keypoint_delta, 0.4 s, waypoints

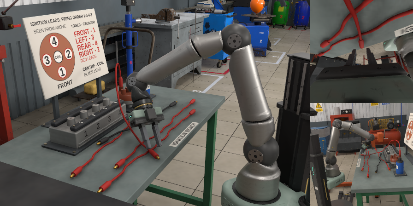R -5 532 1032, 26 79 -55, 86 7 51, 31. Base. Camera 1397, 0 35 94, 100 0 0

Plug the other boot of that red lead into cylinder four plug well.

R500510500500500500500500501 B500500500
